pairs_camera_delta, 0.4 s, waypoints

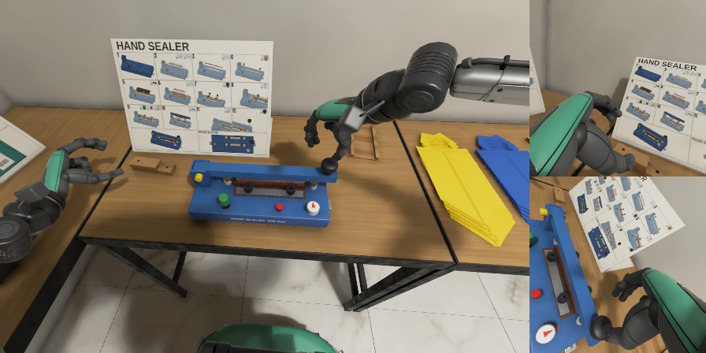R 126 -59 473, 2 61 79, -58 -64 51, 45, tips 15 17 124, 24 77 125, 6 77 125, -10 40 66, -22 39 60. L -362 -41 518, 47 -25 85, 59 80 -9, 60, tips 15 -9 124, 23 -84 125, 6 -84 125, -10 -40 66, -21 -39 59. Base. Head 4 43. Camera 495, -1 -62 -79

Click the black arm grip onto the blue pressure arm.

R: position x=-4 y=-5 z=+4 rotation rx=-0.3 ry=-0.2 rz=+0.2 thumb thumb_x=-1 thumb_y=-1 thumb_z=+0 index index_x=+0 index_y=+0 index_z=+0 middle middle_x=+0 middle_y=-1 middle_z=+0 ring ring_x=+0 ring_y=+0 ring_z=+0 little little_x=+1 little_y=+1 little_z=-1 | L: position x=+0 y=+0 z=+0 thumb thumb_x=+0 thumb_y=+0 thumb_z=+0 index index_x=+0 index_y=+0 index_z=+0 middle middle_x=+0 middle_y=+0 middle_z=+0 ring ring_x=+0 ring_y=+0 ring_z=+0 little little_x=+0 little_y=-1 little_z=-1
